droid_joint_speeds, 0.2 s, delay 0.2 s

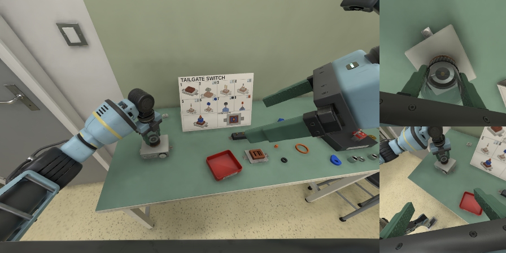R joints 102 48 -32 138 -80 92 36, 347 -133 416, 37 57 -73, 82 -58 -4, 110. L joints 82 23 -55 79 58 -104 98, 570 171 92, 0 0 -100, 82 -58 0, 57. Torso joints 448. Base. Camera 171 0 564, 71 0 -71, -1 -100 0

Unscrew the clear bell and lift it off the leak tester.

[0.00, 0.00, 0.00, -0.01, 0.00, 0.00, 0.00, 0.00, 0.01, -0.01, 0.00, -0.02, 0.00, 0.00, 1.83, 0.57, -0.001, 0.000, 0.000, 0.00]
